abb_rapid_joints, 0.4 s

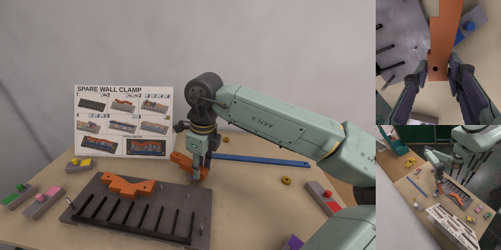R joints 50 107 -63 122 -61 102 3, 565 97 113, 1 0 -100, 97 -23 1, 32. Torso joints 579. Base. Camera 241 28 480, 80 27 -54, 32 -95 0
MoveAbsJ [49.8,106.8,-63.3,122.2,-61.5,102.2,2.6], vmax, fine, tool0;
g_MoveTo 32.3;
Set_torso [579.3];
Set_base [0.0,0.0,0.0];

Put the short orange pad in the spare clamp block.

MoveAbsJ [47.1,104.6,-62.5,129.1,-61.0,100.8,-9.2], vmax, fine, tool0;
g_MoveTo 0.0;
